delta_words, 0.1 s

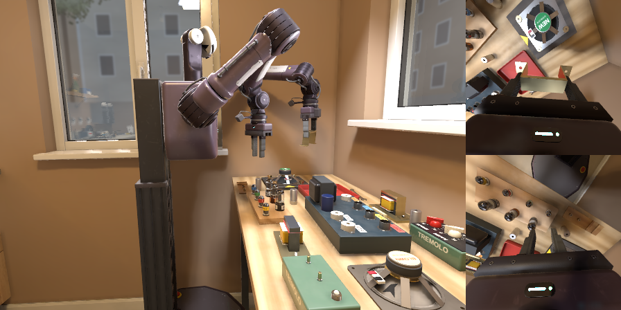R 98 151 999, 0 100 -1, -59 0 81, 31. L 348 89 1154, 1 100 -1, 60 0 80, 81. Base. Camera 338, 0 15 99, 100 2 0

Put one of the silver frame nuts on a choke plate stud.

R left 17 down 12 away 32 cw 23 L left 17 up 31 near 9 tipaway 1 cw 2 tipleft 1 close 4 B500500500
